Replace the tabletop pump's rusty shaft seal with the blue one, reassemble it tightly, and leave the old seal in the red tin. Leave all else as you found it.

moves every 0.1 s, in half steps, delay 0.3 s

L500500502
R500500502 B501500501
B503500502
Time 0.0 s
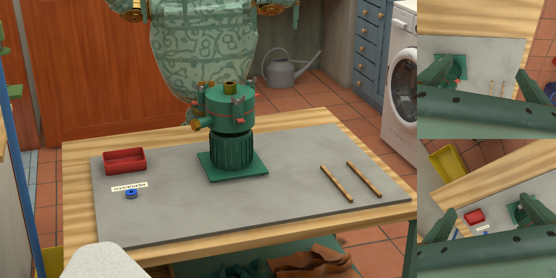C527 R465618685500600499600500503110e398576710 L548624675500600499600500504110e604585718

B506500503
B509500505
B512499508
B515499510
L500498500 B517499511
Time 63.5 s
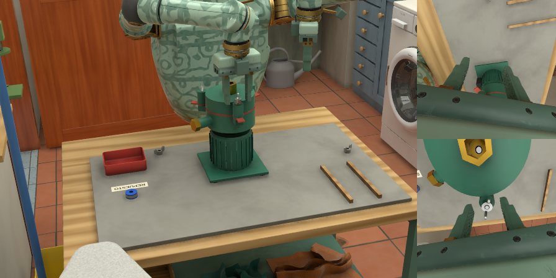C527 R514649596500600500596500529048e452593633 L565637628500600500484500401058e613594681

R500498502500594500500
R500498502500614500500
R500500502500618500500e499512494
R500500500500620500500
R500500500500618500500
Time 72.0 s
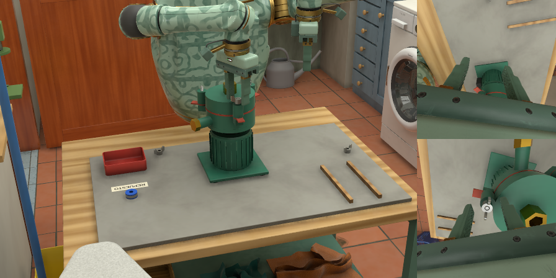C527 R514649596500600500441500581019e451601630 L565637628500600500484500401058e613594681

R500500500500450500500
R500500500500406500500
R500500500500384500500
R500500500498380500500
R500500500498382500500
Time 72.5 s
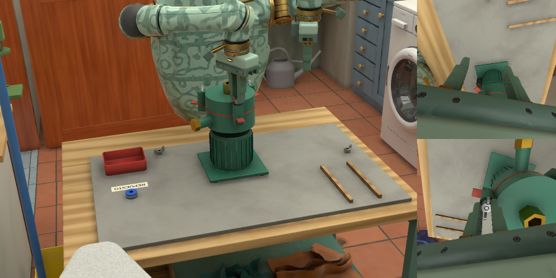C527 R514649596500600500423500564016e451600630 L565637629500600500484500401058e613594681

R500500500500382500500
R500500500500380500500
R498500500500380500500
R498498500500380500500
R498498500500382500500
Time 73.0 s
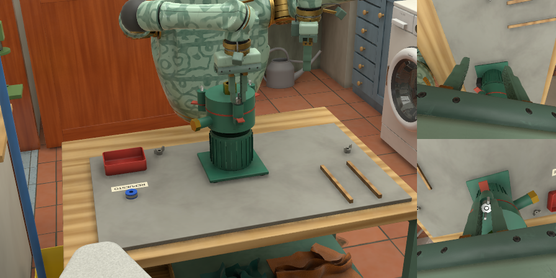C527 R515648596500600500408500460016e451597631 L565637629500600500484500401058e613594681

R498498500500382498500
R498498500500382498500
R498498500500382500500
R498498500498380500500
R498498498498380500500
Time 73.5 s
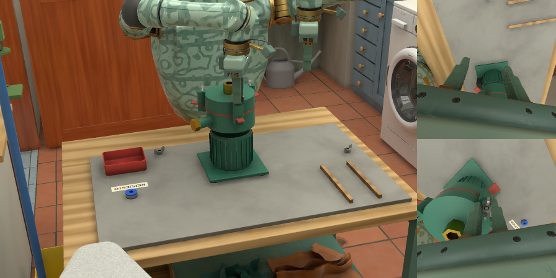C527 R515648596500600500495500400016e451595632 L565637629500600500484500401058e613594681

R498498498500388500500
R498494500500420500500
R498490498498458500500
R498492498498484500500
R498494500
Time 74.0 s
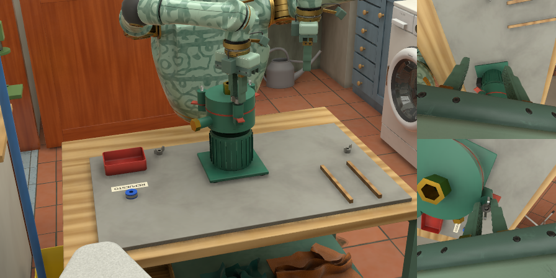C527 R515648596500600501581500441016e452593633 L565637629500600500484500401058e613594681

hold
hold
R490464498
R476438497500506500500 L492498498
R437464497500518500500 L460492493
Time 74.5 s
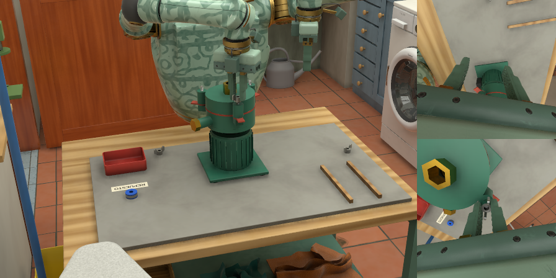C527 R515647596500600500591500458016e452593633 L565637628500600500484500401058e613594681

R403512495500526500500e410508493 L423488485
R385542491500530500500 L396484477
R387552492502530500500 L387484475
R393554495502530500500 L384484477500500500500
R395554495500532500500 L386488477
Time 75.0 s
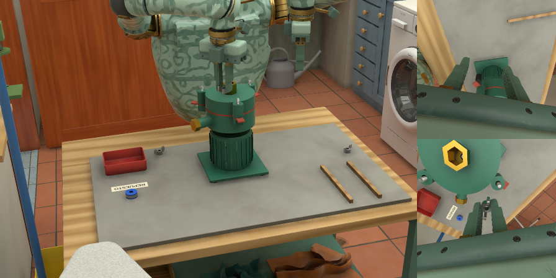C527 R499643595500600499584499445016e435591633 L554636626500600500484500401058e603591674

R395558493500532500500 L384492477
R395562493500530500500 L387498475
R397564494500530500500 L406508480
R399566494500530502500 L433516487
R405568494500530502500 L466520495
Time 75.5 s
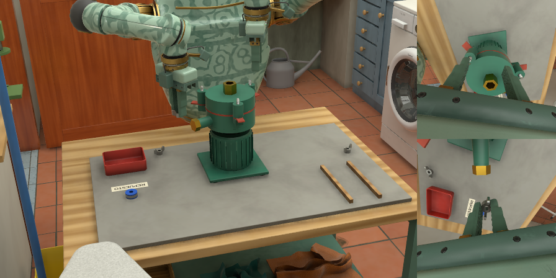C527 R473657593501600500567499425016e414598636 L527633619501600500484501401058e581587665

R410572493500530500500 L490518498e497508497
R411578493500530500500 L500512500e500498500
R413580493500530500500 Le500498500
R421588495500528500500
R433594496500524500500
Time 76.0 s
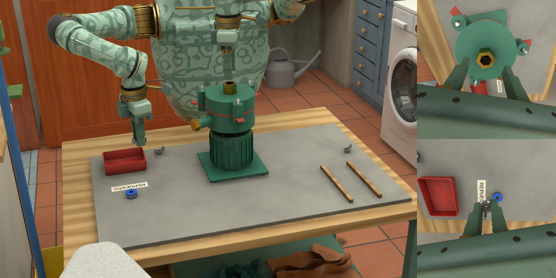C527 R444678590500600500540500408016e394612644 L512637616500600500484500401058e567590661

R458586497500514500500
R480570498
R494548499498500502500
R500528500
hold
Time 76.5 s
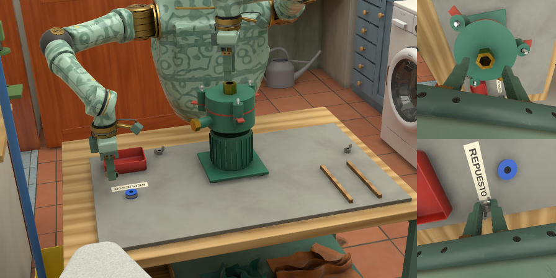C527 R426701589500600501522501402016e390622646 L511637616500600500484500401058e567590661

R502504502
hold
hold
R502502502500500500538 L500524502
R502500502 L497548503
L500552502
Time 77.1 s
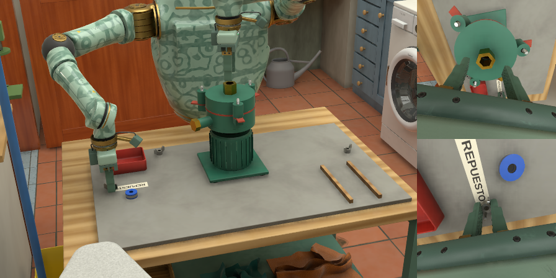C527 R426706589500600500522500402016e391624646 L512637616500600500484500401058e567590661

L500538502
L500522502
L500510502500502500460
R500498500 L502504500500502500460
L502500500500500500460
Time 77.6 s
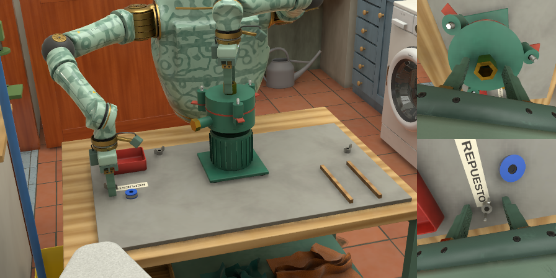C527 R426706589500600500522500402054e391624646 L511648616500600500484500401058e569596659

L500498500500500500465
R502492500 L500492502
R502458500500502500500 L500458502
R505420503500506500500 L500422502
R518394510500508500500 L499412504
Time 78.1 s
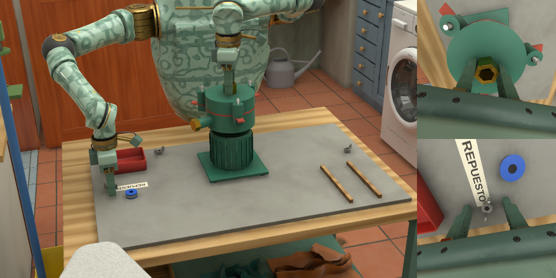C527 R426706589500600500522500402054e391624646 L511649616500600500483500401035e569596659

R533388515500512500500 L503422505
R551392519502512500500 L518444510
R563400522502512500516 L535460520
R574406526502512500500 L563470538
R584412529502512500500e533454481 L589472552
